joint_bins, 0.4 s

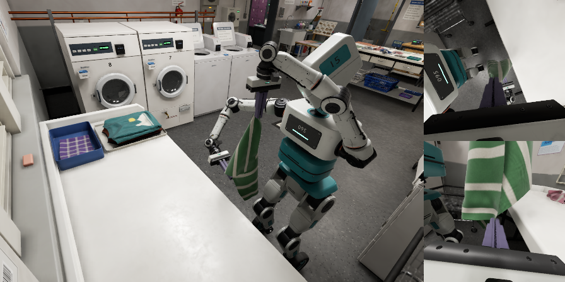R joints 70 58 -110 84 -2 59 -126, 419 -143 859, -3 97 -25, 100 3 0, 2. L joints 146 -14 -119 35 -22 115 132, 395 -52 1295, -5 -1 -100, 99 -14 -5, 3. Torso joints 355. Base. Camera 987 591 1731, -41 -71 -57, -88 46 6

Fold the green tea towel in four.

128 128 128 128 128 128 128 0 128 128 128 128 128 128 128 4 128 128 128 128
